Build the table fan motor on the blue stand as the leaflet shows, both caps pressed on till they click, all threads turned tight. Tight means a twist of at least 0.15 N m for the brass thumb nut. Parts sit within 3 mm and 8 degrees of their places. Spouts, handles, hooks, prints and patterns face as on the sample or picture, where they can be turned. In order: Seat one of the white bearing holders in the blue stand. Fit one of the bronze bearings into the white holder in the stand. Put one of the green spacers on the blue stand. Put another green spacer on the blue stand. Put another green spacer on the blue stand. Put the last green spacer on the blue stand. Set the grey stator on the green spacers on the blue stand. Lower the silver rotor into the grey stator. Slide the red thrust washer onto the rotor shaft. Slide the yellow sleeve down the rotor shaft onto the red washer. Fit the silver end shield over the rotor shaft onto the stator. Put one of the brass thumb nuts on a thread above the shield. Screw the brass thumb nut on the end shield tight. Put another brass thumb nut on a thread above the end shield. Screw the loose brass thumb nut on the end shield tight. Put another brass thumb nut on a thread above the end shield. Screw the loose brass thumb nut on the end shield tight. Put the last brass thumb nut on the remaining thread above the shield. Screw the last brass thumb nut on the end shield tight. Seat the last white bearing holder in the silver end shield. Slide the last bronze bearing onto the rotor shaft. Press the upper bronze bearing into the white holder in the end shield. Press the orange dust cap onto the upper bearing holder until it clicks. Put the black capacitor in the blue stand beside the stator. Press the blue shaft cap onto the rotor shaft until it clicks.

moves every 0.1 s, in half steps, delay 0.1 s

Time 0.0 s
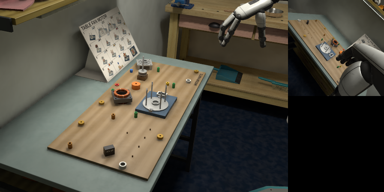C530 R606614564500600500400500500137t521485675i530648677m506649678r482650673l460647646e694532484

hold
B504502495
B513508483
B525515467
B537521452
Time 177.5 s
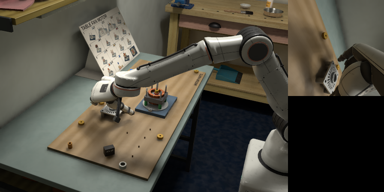C530 R475676528523579557407500537100t521484675i522649676m509562605r486557594l470555585e590586486

R506474508467500513500
R504472509469500514500
R504472509469500514500
R506474508469500514500
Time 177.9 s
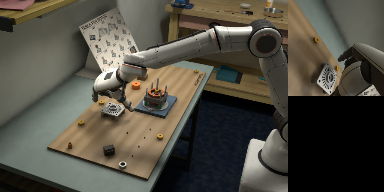C530 R475671529515591539407499537100t521484675i522649676m509562605r486557594l470555585e597582490

R506474508469500514500
R506474508469500514500
R504476509472500512500
R504480509475500510500
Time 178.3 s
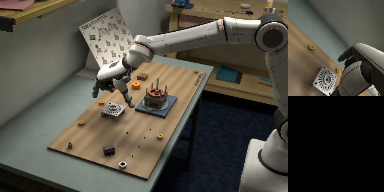C530 R475666529505598517407499537100t521484675i522649676m509562605r486557594l470555585e603579494

R505484507480500509500
R503488505486500507500
R504492502491500504500
hold
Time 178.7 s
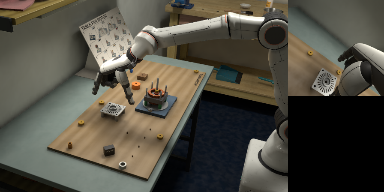C530 R475663530499600502407498537100t521484675i522649676m509562605r486557594l470555585e606578496

hold
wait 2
Ri502500500m500500509
Ri506500501m498509536
Ri509500501m498544564
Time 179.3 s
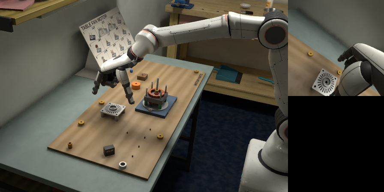C530 R475663530498600500407498537100t521484675i522649676m509561607r486557594l470555585e607578497

Ri509500501m496578560
Rm501574535
Rm504547508
Rm503518499
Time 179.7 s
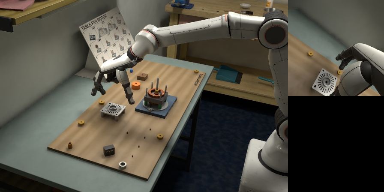C530 R475663530498600500407498537137t521484675i533647677m506639679r486557594l470555585e606578497

hold
Rt500503501i501496500m501496499
Rt500509501i501491500m501489500
Rt500511501i500490500m500487500
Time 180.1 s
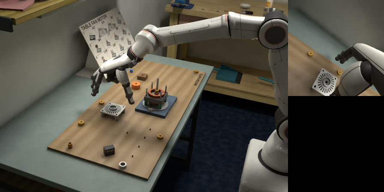C530 R475663530498600500407498537137t521485675i533645678m509648678r486557594l470555585e607578497

Rt500512500m500487500
Rt500511500i500493499m500487500
Rt500512500i500489500m500488500
Rt500511500i500489500m500495500
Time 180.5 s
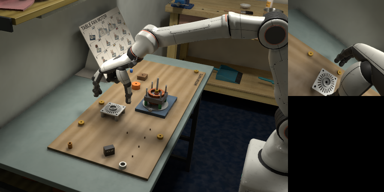C530 R475663530498600500407498537112t521500676i533634678m509631677r486557594l470555585e607578497

Rt500505500i500495500m500495500
Rt500504500i500496500
Rt500504500i500498500m500496500r500500499l500500499
Rt499500500i501500500m500499500r500501500l501500500
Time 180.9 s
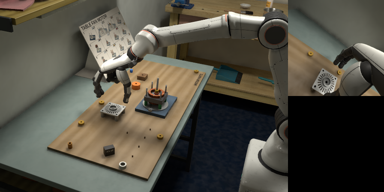C530 R475663530498600500407498537093t522509677i533624678m509623678r486557594l470555585e607578497

Rt500501500i500499500r500501500
Rr500500501
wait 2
R503514501
R503532501
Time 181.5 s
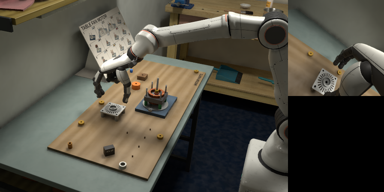C530 R475663530498600500407498537089t521511677i533622678m509621678r486557594l470555585e607578497

R504552502500502500500
R504556502t500503500i500498500m500497500
R503548501t500505500i500496500m500495500
R502532499t500505500i500496500
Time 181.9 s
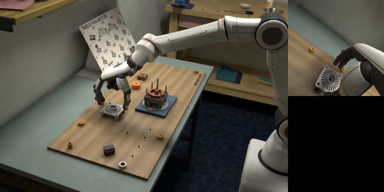C530 R475673530499600500407499538088t521512677i533621678m509621678r486557594l470555585e604579497

R503514501t500505500i500495500m500495500
Rt500504500i500495500m500495500
Rt500499500i500495500m500500501
Rt500503500i500499500m500499500r500500499
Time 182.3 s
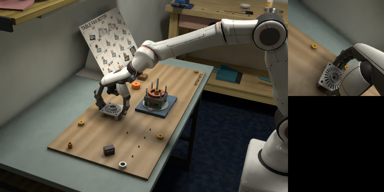C530 R475677530498600500407498538079t522516677i533616678m509616678r486557594l470555585e603579498

Rt500511499i500497499m500496499r500500496l500501497
Rt501519498i500494499m500492498l501500496
Rt501519498i499492499r500500496l501501496
Rt501519499i499490500m500490499r500500496l501501496
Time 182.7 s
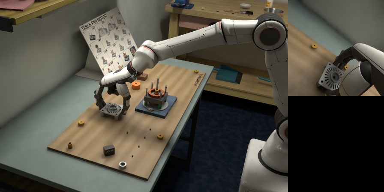C530 R475677530498600500408498538077t521518676i534615678m509615678r486557591l470555582e603579498

Rr500500496
Rr500501496l500501497
Rt501519498m500490498r500501496l500501497
hold
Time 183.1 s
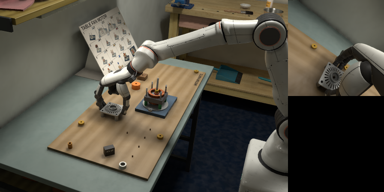C530 R475677530498600500408498538076t521518677i533615678m509615678r486557586l470557578e603579498

R502496499r500501496l500501497
R503480501
R507458503r499501497l500501497
R517430508
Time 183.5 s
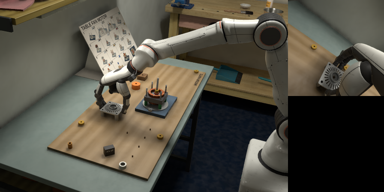C530 R475675530498600500408498538076t522518677i533615678m509615678r486558582l469558574e604579498

R530414511r499502498l500501498
R543406517
R556408522
R570414527
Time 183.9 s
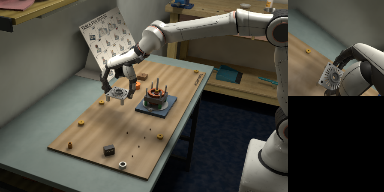C530 R482657533498600500408498538076t522518677i533615678m509615678r485560580l469559572e612575496

R579422531
R586430533
R590440535
R594458535501498497500
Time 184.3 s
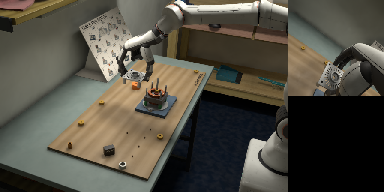C530 R501639541497600500408497538076t522518677i533615678m509615678r485560580l469559572e631571492

R591474534
R572496528
R552514520
R533526513499500496500
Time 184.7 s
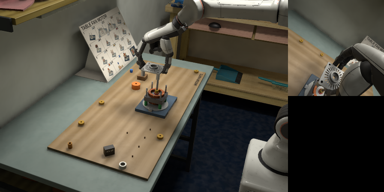C530 R516637546497600501407497537076t522518677i533615678m509615678r485560580l469559572e640570488

R521530510
R512536507
R508536502
R506522501
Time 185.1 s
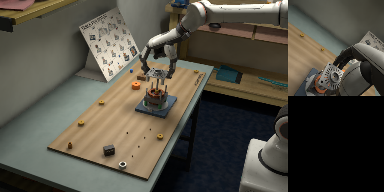C530 R520644548499600500407499537076t522518677i533615678m509615678r485560580l469559572e642570487

hold
hold
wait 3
R500500500
R499500498
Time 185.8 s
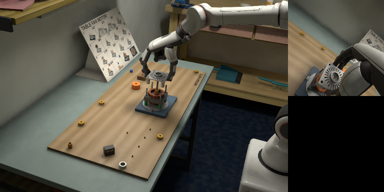C530 R520646548499600500407499537076t522518677i533615678m509615678r485560580l469559572e642570487

hold
hold
hold
R503504501
R503512501
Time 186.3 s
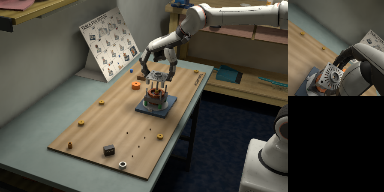C530 R520646548499600501407499537076t522518677i533615678m509615678r485560580l469559572e641570487

R500514500
R500512500
hold
hold
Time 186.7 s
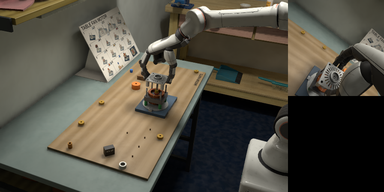C530 R520649548499600500407499537076t522518677i533615678m509615678r485560580l469559572e641570488

hold
R500502500
R498508501
R497510499
R500510500
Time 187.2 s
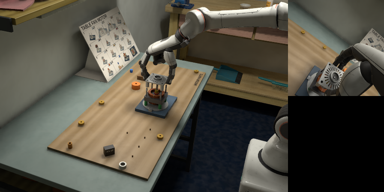C530 R520650548499600500407499537076t522518677i533615678m509615678r485560580l469559572e640570488

R500510500
R500510500498502501500
R502506499
R503500501500500500500
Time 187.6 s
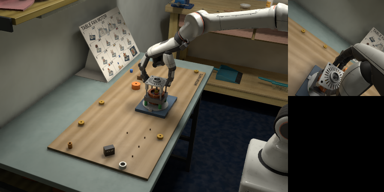C530 R519652548499600500407499538076t522518677i533615678m509615678r485560580l469559572e640570488

hold
hold
R502510499
R502522499
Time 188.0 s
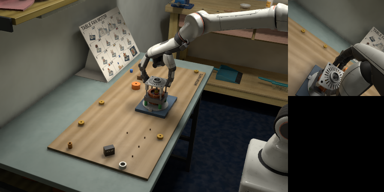C530 R519653548499600500407499538076t522518677i533615678m509615678r485560580l469559572e640570488

R500530500
R501528502
R503522501
R502514499t501514499i500493499m499493499r500501499
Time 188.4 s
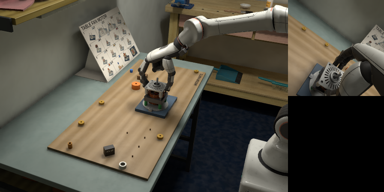C530 R519658548499600500407499538076t522518677i533615678m509615678r485560580l469559572e639570489

R500508500t500505500i500498500m500498500
R500506500t500499500i500501500m500501500r500499500
Rt500499500i500501500r500499500
Rt500499500i500502500m500502500
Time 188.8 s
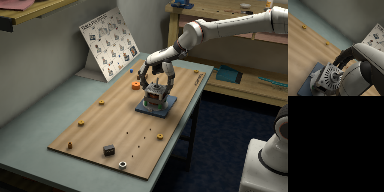C530 R519661548499600500407499538078t521516677i534615678m509615678r486560579l469559572e638570489

Rt500498500i500503500m500502500
Rt500495500i500505500m500506500r500500502l500499502
Rm500504500r500499505l501496504
Rt500498500l500499506
Rr500498509l502497506
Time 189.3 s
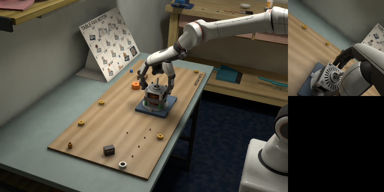C530 R519661548499600500407499538088t521512677i534621678m509621678r486559582l469558574e638570489

Rl501499508
Rr500499506
Rr500500503
R503496501t500502500i500498500m500497500r500500503l500500502
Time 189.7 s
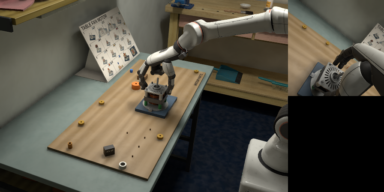C530 R519661548499600500407499538089t521511677i534621678m509621678r486557591l470555583e638570489

R502484499t500508500i500492500m500491500
R501468497t500511500i500489500m500488500
R503466493t500511500i500488500m500488500l501500500
R503472486500502500500t500510500i500488500m500487500
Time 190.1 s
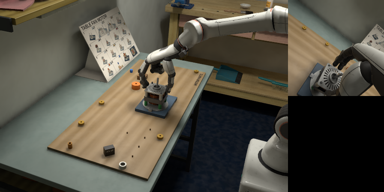C530 R519658548499600500407499538075t521518677i534614678m509613678r486557594l469555585e639570489

R505478468500504500500t500509500i500487500m500487500
R504480449500506500500t500509500i500487500m500487500
R506488438500508500500t500510500i500488500m500494500
R505496433500508500500t500511500i500494500m500494500
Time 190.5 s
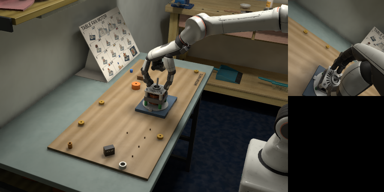C530 R520653541498600500409499540047t521530677i534598678m509597678r486557594l470555585e644570486

R505502433500508500500t500502499i500498499m500497499
R505506433500508500500t501508498i499494499m500493498r500500497l500501497
R506508435499506498500t500504500i500499500m500499500r500500501l500501500
R505510433497506499500t500506500i500498500m500498500r500500499l500500499
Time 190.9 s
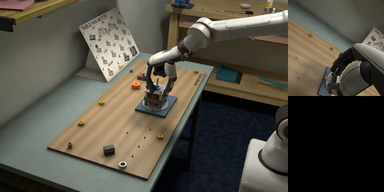C530 R521653525498600501412498547029t522540676i533590678m509590677r486557592l470556583e652571485

R505514436498508501500t499498501i500502500m500502501r500500502l500499502
R505516436500508500500t499500500i500501500
R505516436499508498500
R505520436499506498500t500501500
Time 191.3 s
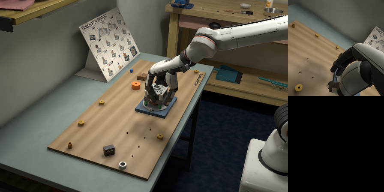C530 R522656512498600501414498551028t521541677i533590678m509590678r486557594l469555585e654571486

R506524438498506501500
R506524442498506501500
R504522453497506499500
R502518467499504498500
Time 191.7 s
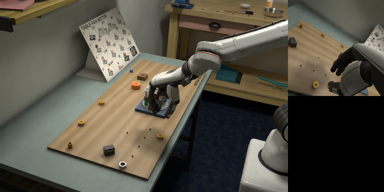C530 R523661499498600501417497556028t521542677i533591678m509591678r486557594l469555585e655571488

R501520477499502498500
R502520482
R503514491
hold
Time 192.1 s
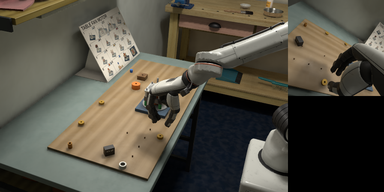C530 R523666492498600501418498558028t521542677i533591678m509591678r486557594l469555585e652571489

hold
hold
R500498500500502500500
R500502500
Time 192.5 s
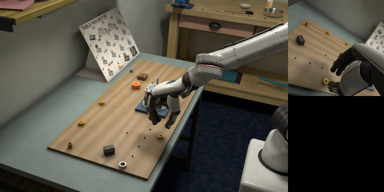C530 R524666492498600501418498558028t521542677i533591678m509591678r486557594l469555585e652571489

R501516502
R501532502
R501548502
R500556500t500503500i500498500m500497500
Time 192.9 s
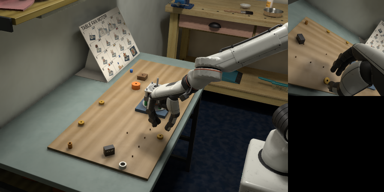C530 R523670492499600501419498558028t521542677i533591678m509591678r486557594l469555585e650571489

R500548500t500505500i500496500m500495500
R501534502i500496500m500495500
R501516502t500505500i500496500m500495500
Rt500504500i500496500m500495500
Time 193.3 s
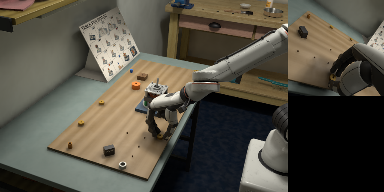C530 R523680492499600501419498558020t521546677i533587678m509587678r486557594l469555585e646570488

Rt500499500i500495500m500500499
Rt500503499i500499500m500499499
Rt500508498i499498499m500497499r500500497l501501497
Rt501513496i499498498m500495498r500500496l501501496
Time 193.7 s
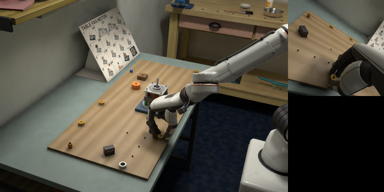C530 R523680492499600501419498558018t521546677i534584678m509585678r486557594l469555585e645570488

Rt501509497m500495498r500500496
Rt501509498i500496499r500500496l501501496
Rt500508498i499495499m499495498r500500496
Rr500500496l501501497
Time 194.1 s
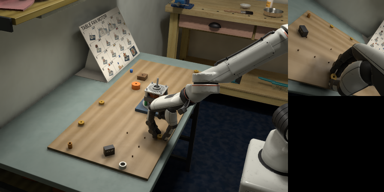C530 R523681492499600501419498558016t522548676i534586678m509584678r486557589l470556581e645570488

Rr500501496l500501497
Rt500509498r500501496l500501497
R501498502r499501496l500501497
R502488503r499501496l500501497
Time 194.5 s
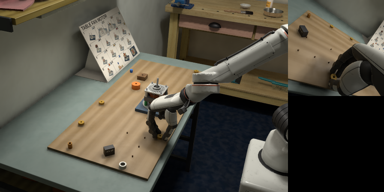C530 R523681492499600501419498558015t522548676i533585678m508584678r486558584l470558576e645570488

R501476504l500501497
R496470512500504500500
R494470523500508500500t499509497r500502499
R489464541500514500500
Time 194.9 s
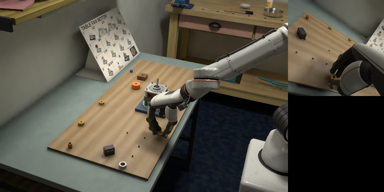C530 R523677493498600501419498559015t522548677i533585678m508584677r486558580l469559573e647570488

R485456556500520500500
R482452573500526500500t500510497i500495498m500495498r499502499
R477450584500530500500t500511497i500494498m500494498
R476452589502532499500t500512497
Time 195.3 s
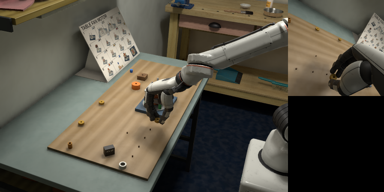C530 R520668505499600500429499570015t522548676i533585678m508584677r486560580l469559572e645570488

R476454589502532499500
R476456592503534501500
R476460592503534501500
R478466588504530499500
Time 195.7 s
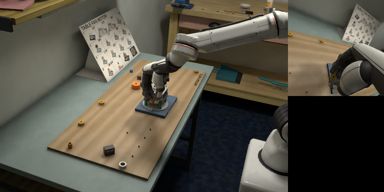C530 R514658524499600500448500585015t522549677i534585678m509584678r485561579l469559572e637570488

R480472577503526498500
R485482559503522501500
R490492538503516501500
R496498519
